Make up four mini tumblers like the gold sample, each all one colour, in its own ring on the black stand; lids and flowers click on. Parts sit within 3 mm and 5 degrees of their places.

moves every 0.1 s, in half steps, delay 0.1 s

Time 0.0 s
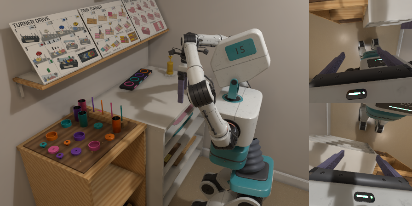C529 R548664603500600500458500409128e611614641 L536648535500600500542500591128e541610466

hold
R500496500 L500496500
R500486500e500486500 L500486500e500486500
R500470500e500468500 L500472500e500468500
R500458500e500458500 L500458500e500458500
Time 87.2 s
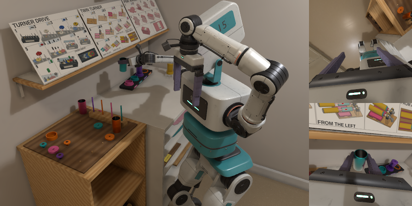C529 R446653678434527570573500569049e560648656 L528617472500600500458500591128e584579432

R536508604510532508500e507502498
R534522603509530505500e498508499
R531538598505526504500
R528552590501522503500
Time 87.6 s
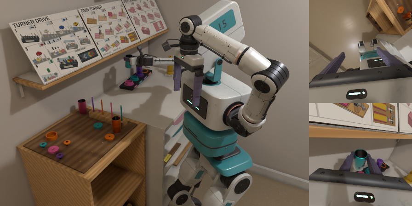C529 R453658700450519585586500551049e561649656 L528617472500600500458500591128e584579431

R524566583500518500500
R519574579497516497500e484514503
R515576577491514497500e482512504
R511574576487512495500e477510505
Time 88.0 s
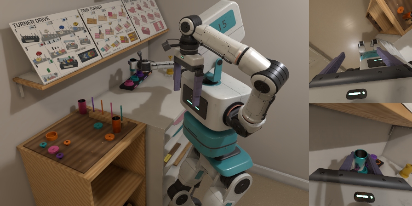C529 R458673719462522590592500539049e558651656 L528617473500600500458500591128e584579431

R506564574481512493500e466504507
R499552570479510493500e461498508
R495538556481506493500e464498506
R493526538487504495500
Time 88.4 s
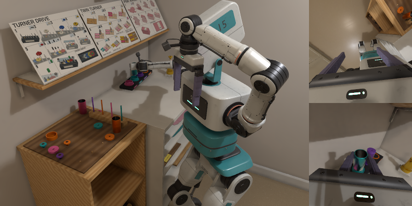C529 R458685734471536589595500531049e551652657 L528617473500600500458500591128e584579431

R495516520492502497500
R495510507
R499506504
hold
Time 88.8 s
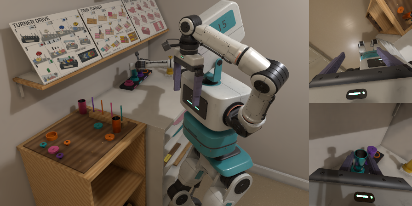C529 R458688738472539588595500530049e548652658 L528617472500600500458500591128e584579431

hold
R499498497
R498500499
R498512506
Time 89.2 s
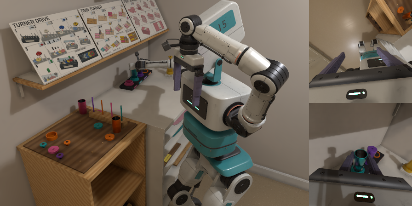C529 R458688737472539588595500530049e548652658 L528617472500600500458500591128e584579431

R496524511
R495530509
R497530503
R500526500
